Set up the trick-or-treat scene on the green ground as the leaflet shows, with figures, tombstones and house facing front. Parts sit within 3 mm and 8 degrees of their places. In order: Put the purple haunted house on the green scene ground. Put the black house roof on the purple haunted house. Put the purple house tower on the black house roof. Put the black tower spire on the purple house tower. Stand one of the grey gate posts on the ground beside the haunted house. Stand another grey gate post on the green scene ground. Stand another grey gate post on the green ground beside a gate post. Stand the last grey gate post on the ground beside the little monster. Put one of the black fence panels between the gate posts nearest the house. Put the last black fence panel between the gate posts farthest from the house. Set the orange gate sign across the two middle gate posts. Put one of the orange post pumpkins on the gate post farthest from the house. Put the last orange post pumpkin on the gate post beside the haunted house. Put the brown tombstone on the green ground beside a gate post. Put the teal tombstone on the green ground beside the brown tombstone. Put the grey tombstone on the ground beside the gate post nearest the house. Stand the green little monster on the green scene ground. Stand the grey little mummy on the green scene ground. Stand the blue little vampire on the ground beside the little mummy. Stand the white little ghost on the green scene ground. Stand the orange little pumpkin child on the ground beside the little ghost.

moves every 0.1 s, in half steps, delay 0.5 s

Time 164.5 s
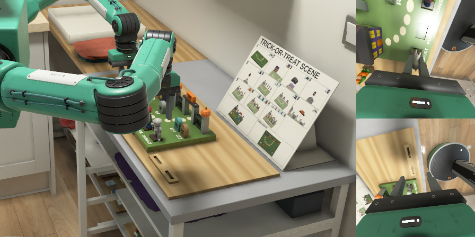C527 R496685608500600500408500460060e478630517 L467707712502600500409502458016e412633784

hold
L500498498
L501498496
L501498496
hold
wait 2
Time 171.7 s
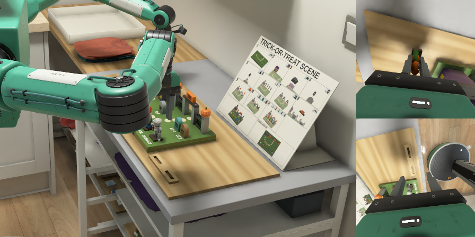C527 R497685608500600500408500460060e478630517 L497712760501600500544500410020e410636785

L453460378500588502500
L455486375500588502500
L455514375499588502500e547494480
L455534377499588502500e557496474
L455556385498582500500e563508470
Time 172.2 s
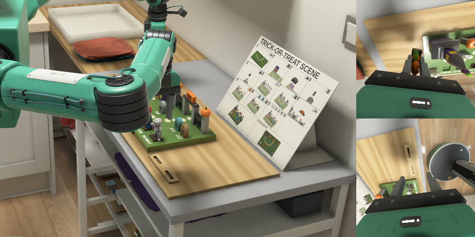C527 R496685608500600500408500460060e478629517 L491688743501600500502500400020e408628785

L460572397500574500500e567520469
L469578423498556500500e557526472
L479572449498536500500
L490552476498516500500
L494532491
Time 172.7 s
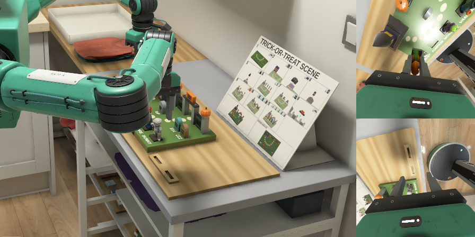C527 R497685608500600500408500460060e478629517 L480689710500600501429501429020e417626781

L498514499
hold
hold
hold
L498500500500500498500
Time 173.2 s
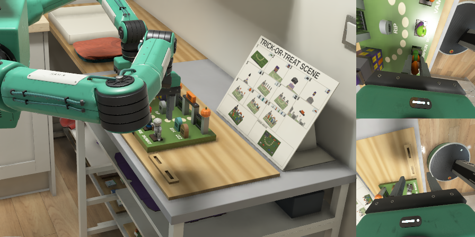C527 R497685608500600500408500460060e478629517 L474707695500600501409500460020e430631774

L500504502
L500506502500500498500
L500508502500500498500
L498508500
L498508500
L498508499
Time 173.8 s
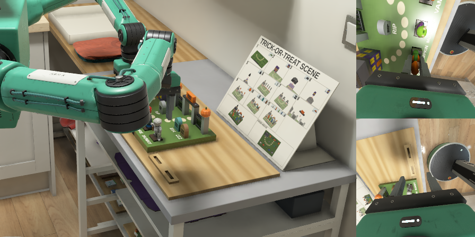C527 R497685608500600500408500460060e478629517 L474709696501600500409501459020e430633775

L498508499
L498508499
L500508500
L500506500
hold
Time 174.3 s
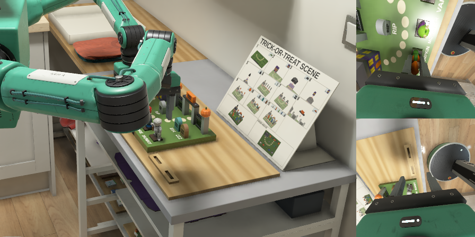C527 R497685608500600500408500460060e478629517 L475711696502600500409502459020e430634775

L500502500500500498510
hold
hold
hold
hold
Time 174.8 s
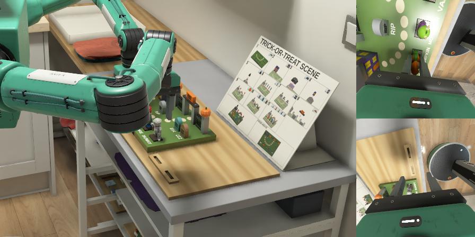C527 R496685608500600500408500460060e478629517 L474713696501600500409501459020e430635775

hold
L498484499
L498464499
L498438499e492466502
L498416499500502500530
L490402492500516500500
L479400482500532502500
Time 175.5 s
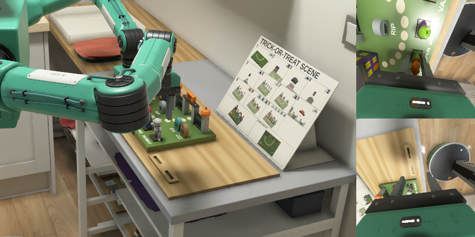C527 R497685608500600500408500460060e478629517 L475714696502600500409502459030e430635775

L469408473500552502500
L463422468502564501500e505462488
L467448473502554501500
L477474481500536502500
L487492491500518500500
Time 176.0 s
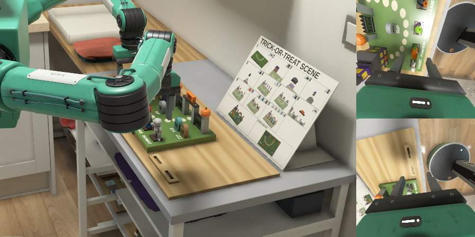C527 R497685608500600500408500460060e478629517 L473694695502600499406502467060e427627776

L495498497500506500500
L498498499
hold
R498498499
hold
